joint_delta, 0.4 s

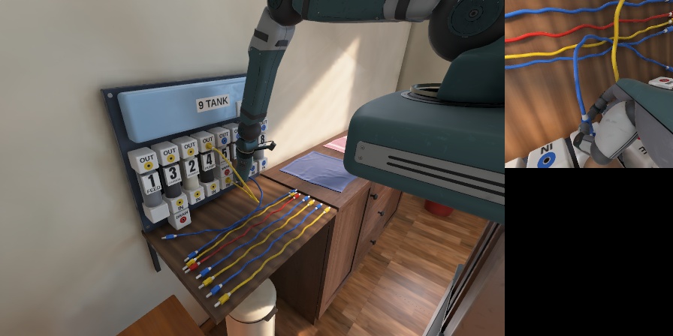R joints 3 73 88 0 -123, 621 -70 102, 53 -54 -65, -18 68 -71, 2, tips 21 34 108, 18 58 108, 7 45 63. Torso joints 920. Camera 13 476 550, 64 -62 -45, -70 -71 -2

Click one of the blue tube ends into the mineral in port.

R500505487509501498t500529476i507473477m500500500
